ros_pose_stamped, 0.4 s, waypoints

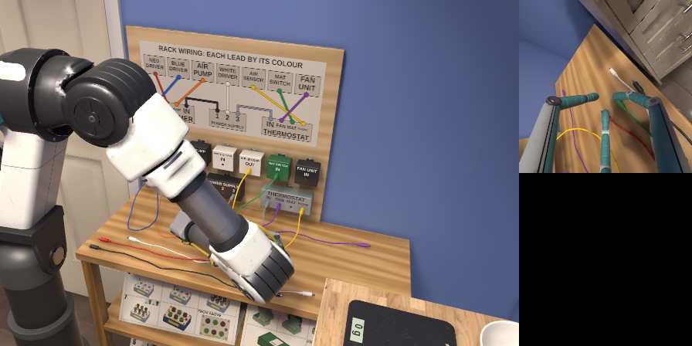R 387 -449 819, 14 -73 -67, -13 66 -74, 32, tips 0 -21 200, 19 11 200, -20 12 199. Base. Camera -521 -507 1629, 86 12 -50, 17 -99 4
pose: {position: {x: 0.3867, y: -0.4487, z: 0.8187}, orientation: {x: -0.089, y: 0.910, z: -0.404, w: 0.037}}
gripper: {position: 0.0315}
thumb: {thumb_x: 0.0000, thumb_y: -0.0214, thumb_z: 0.1998}
index: {index_x: 0.0191, index_y: 0.0110, index_z: 0.1998}
middle: {middle_x: -0.0198, middle_y: 0.0117, middle_z: 0.1993}
base: {forward: 0.0000, left: 0.0000, turn_left: 0.000}

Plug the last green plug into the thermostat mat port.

pose: {position: {x: 0.3861, y: -0.4207, z: 0.7640}, orientation: {x: -0.135, y: 0.903, z: -0.403, w: 0.058}}
gripper: {position: 0.0163}
thumb: {thumb_x: 0.0000, thumb_y: -0.0120, thumb_z: 0.1998}
index: {index_x: 0.0114, index_y: 0.0065, index_z: 0.1998}
middle: {middle_x: -0.0138, middle_y: 0.0076, middle_z: 0.1993}
base: {forward: 0.0000, left: 0.0001, turn_left: 0.000}
